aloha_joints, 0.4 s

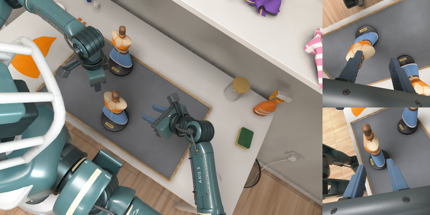R joints 119 91 -109 129 -53 64 -46, 334 -222 350, 12 70 -70, 98 -18 -1, 38. L joints 101 14 -80 112 -75 98 -116, 319 -10 354, 0 0 -100, 58 81 0, 50. Torso joints 478. Base. Camera 56 -276 1074, 40 4 -92, 52 -84 18
[1.767, 0.246, -1.393, 1.947, -1.308, 1.705, -2.027, 0.45, 2.073, 1.585, -1.904, 2.258, -0.922, 1.121, -0.798, 0.35, 0.478, 0.000, 0.000, 0.000]

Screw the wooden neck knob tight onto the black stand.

done
